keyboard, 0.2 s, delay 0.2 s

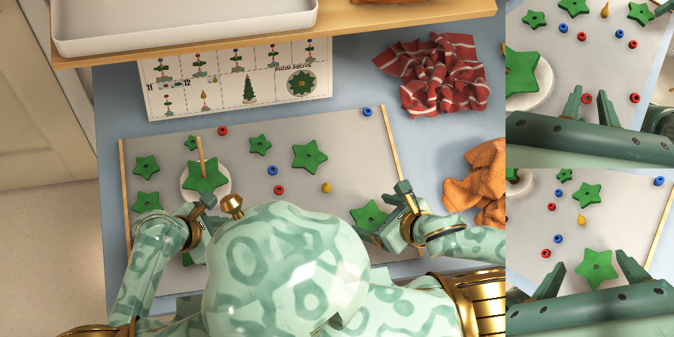R 247 1266 449, -45 76 46, 71 -1 71, 86. L -45 1275 420, 57 77 31, 47 0 -88, 27. Base. Camera 1333, 0 92 40, 100 0 0

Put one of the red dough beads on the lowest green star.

L> f7
